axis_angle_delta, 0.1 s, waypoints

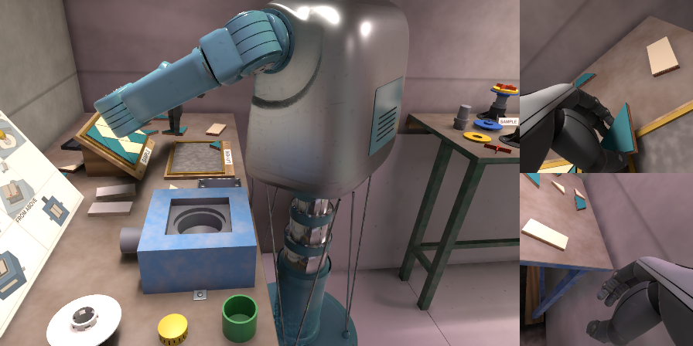R 369 -310 113, 0 0 -100, 100 -1 0, 32, tips 15 23 124, 24 70 125, 7 70 126. L 500 70 68, 0 0 -100, -84 55 0, 34, tips 15 -19 125, 23 -72 126, 6 -64 125. Base. Camera -367 776 490, 52 -72 -47, -79 -61 5

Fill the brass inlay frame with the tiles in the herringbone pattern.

right position: 0.0 0.0 0.0; rotation: -0.68 -0.09 0.72 0.4; thumb: 0.0 0.0 0.0; index: 0.0 0.0 0.0; middle: 0.0 0.0 0.0
left position: -5.9 4.7 -0.4; rotation: 0.00 0.02 -1.00 33.1; gripper: 1.9; thumb: 0.1 -1.3 -0.2; index: 0.0 0.7 -0.1; middle: 0.0 0.6 -0.2
base: 0.0 0.0 0.0
